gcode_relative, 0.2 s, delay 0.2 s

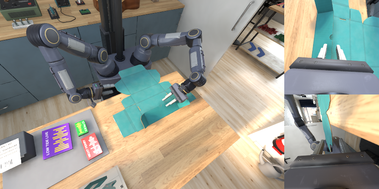R 286 -203 12, 1 97 -26, 0 -26 -97, 50. L 544 47 43, -11 -63 -76, -99 1 14, 31. Base. Camera 795 -349 714, -45 36 -82, 50 86 10

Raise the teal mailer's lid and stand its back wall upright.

T1 G91 G1 X-0.2 Y0.1 Z-0.5
T2 G91 G1 X0.0 Y0.0 Z0.0 A0.0 B0.0 C0.0 S29.7
